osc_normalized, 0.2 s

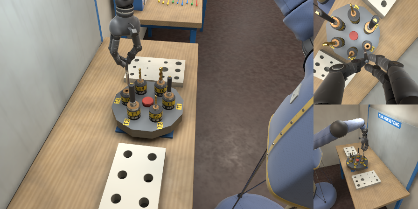R 753 -91 262, 5 7 -100, 71 70 8, 0, tips 0 -11 177, 15 15 179, -15 7 176. Base. Camera 359 629 805, 25 -67 -70, -94 -34 0

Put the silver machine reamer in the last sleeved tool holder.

[-0.017, 0.100, -0.021, 0.000, 0.000, 0.000, 1.00, 0.000, 0.000, 0.000, 0.000, 0.000, 0.000, 0.000, 0.000, 0.000, 0.000, 0.000, 0.000]
